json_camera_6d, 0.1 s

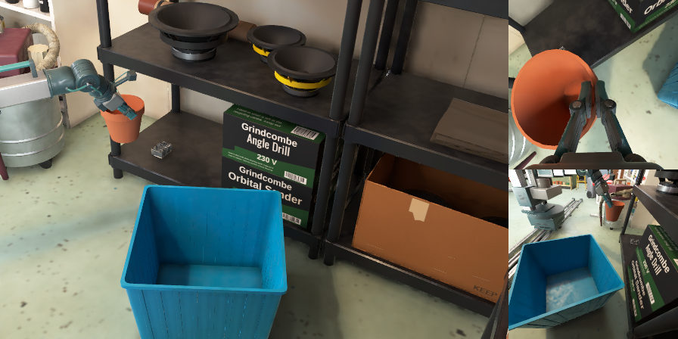R -388 -176 1796, 38 38 84, 52 67 -53, 4. Base. Camera 1264, 6 -81 -58
{"arm": {"position": [-0.388, -0.176, 1.796], "rotation": [0.768, -0.638, -0.057, 0.516, 0.670, -0.534], "gripper": 0.004}, "base": [0.000, 0.000, 0.000]}

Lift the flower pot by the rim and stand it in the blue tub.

{"arm": {"position": [-0.396, -0.181, 1.758], "rotation": [0.779, -0.622, -0.074, 0.492, 0.682, -0.541], "gripper": 0.000}, "base": [0.000, 0.000, 0.000]}
